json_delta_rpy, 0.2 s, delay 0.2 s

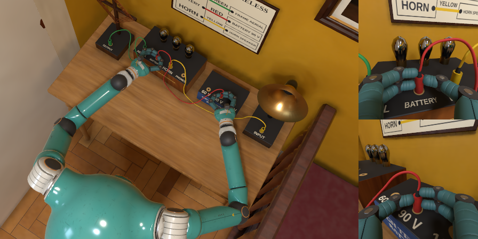R 707 -246 101, 91 39 -17, 40 -91 7, 8, tips 0 -14 129, 12 9 130, -12 11 131. L 770 80 126, 89 -43 -14, -44 -90 -3, 8, tips 0 15 129, 12 -8 130, -12 -11 130. Base. Camera -93 -236 1743, 35 7 -93, 34 -94 6

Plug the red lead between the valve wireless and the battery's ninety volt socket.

{"right": {"grip": 0.13, "thumb": {"thumb_x": 0.0, "thumb_y": -16.0, "thumb_z": 5.9}, "index": {"index_x": 0.0, "index_y": 17.0, "index_z": 4.0}, "middle": {"middle_x": 0.0, "middle_y": 16.4, "middle_z": 4.1}}, "left": {"position": {"x": -0.7, "y": 0.7, "z": 0.0}, "grip": 0.13, "thumb": {"thumb_x": 0.0, "thumb_y": 16.3, "thumb_z": 6.3}, "index": {"index_x": 0.0, "index_y": -17.0, "index_z": 4.0}, "middle": {"middle_x": 0.0, "middle_y": -16.0, "middle_z": 4.0}}}
